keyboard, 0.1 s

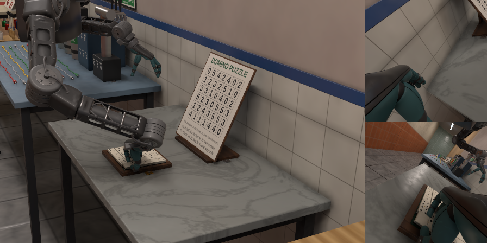R -161 739 1599, -11 98 18, -45 -21 87, 11, tips 18 28 107, 18 64 108, 6 45 62, -10 43 56. L -160 600 2306, 0 100 0, -100 0 6, 96, tips 15 12 123, 21 -106 124, 4 -106 125, -13 -107 122. Camera 755, 1 34 94, 100 -2 0

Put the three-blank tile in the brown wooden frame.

R> x1 thumb 0 -3 1 index 0 3 1
